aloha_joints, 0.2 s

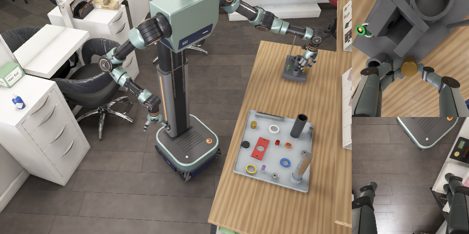R joints -49 31 119 22 -68 -34, 159 -338 816, 0 0 -100, 64 77 0, 126, tips 0 -75 146, 12 74 147, -12 74 147. L joints 27 46 43 -140 82 37, 452 649 914, 0 0 -100, 35 94 0, 24, tips 0 20 146, 12 -21 147, -12 -20 147. Torso joints 850. Base. Camera 1074 -809 2129, -53 36 -77, 62 79 -6
[0.474, 0.803, 0.756, -2.439, 1.431, 0.653, 0.19, 0.000, 0.020, 0.146, 0.012, -0.021, 0.147, -0.012, -0.020, 0.147, -0.848, 0.549, 2.082, 0.380, -1.183, -0.595, 1.00, 0.000, -0.075, 0.146, 0.012, 0.074, 0.147, -0.012, 0.074, 0.147, 0.850, 0.000, 0.000, 0.000]

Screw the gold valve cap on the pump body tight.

[0.472, 0.804, 0.759, -2.438, 1.433, 0.646, 0.06, 0.000, -0.006, 0.133, 0.012, 0.000, 0.139, -0.012, -0.001, 0.139, -0.849, 0.550, 2.081, 0.381, -1.182, -0.594, 1.00, 0.000, -0.075, 0.146, 0.012, 0.074, 0.147, -0.012, 0.074, 0.147, 0.850, 0.000, 0.000, 0.000]
